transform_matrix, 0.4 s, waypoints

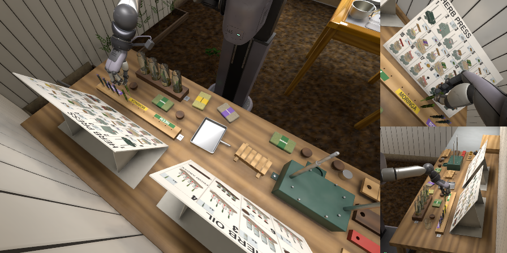R 622 -180 156, 0 0 -100, 100 0 0, 1, tips 13 32 105, 20 43 106, 5 48 106, -8 34 51. Base. Camera 863 277 652, -40 -28 -87, -58 82 0
matrix: 0.002 1.000 0.001 0.622 1.000 -0.002 0.004 -0.180 0.004 0.001 -1.000 0.156; gripper: 0.001; thumb: 0.013 0.032 0.105; index: 0.020 0.043 0.106; middle: 0.005 0.048 0.106; ring: -0.008 0.034 0.051
base: 0.000 0.000 0.000

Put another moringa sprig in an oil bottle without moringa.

matrix: 0.001 1.000 -0.001 0.537 1.000 -0.001 0.003 -0.187 0.003 -0.001 -1.000 0.227; thumb: 0.013 0.038 0.102; index: 0.020 0.042 0.105; middle: 0.005 0.043 0.104; ring: -0.008 0.035 0.049
